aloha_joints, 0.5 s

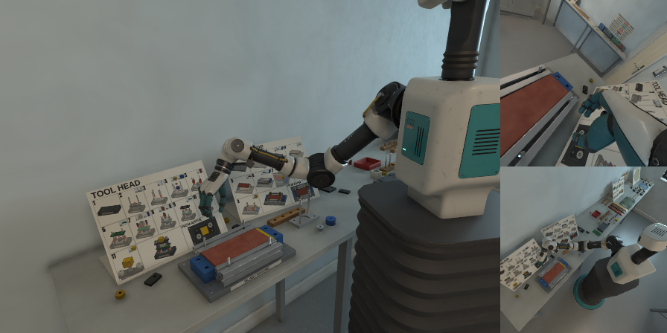R joints 27 29 87 55 -84 -39, 543 -333 144, 4 4 -100, 74 67 6, 38, tips 15 20 124, 24 73 125, 6 73 125, -10 40 66, -21 39 60. Torso joints 461. Base. Camera 527 652 664, -11 -93 -35, -99 13 -4
[0.476, 0.501, 1.515, 0.953, -1.461, -0.687, 0.40, 0.015, 0.020, 0.124, 0.024, 0.073, 0.125, 0.006, 0.073, 0.125, -0.010, 0.040, 0.066, -0.021, 0.039, 0.060, 0.461, 0.000, 0.000, 0.000]

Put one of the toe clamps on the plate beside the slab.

[0.315, 0.660, 1.523, 1.106, -1.334, -0.734, 0.40, 0.015, 0.020, 0.124, 0.024, 0.074, 0.125, 0.007, 0.073, 0.125, -0.010, 0.040, 0.066, -0.021, 0.039, 0.059, 0.461, 0.000, 0.000, 0.000]
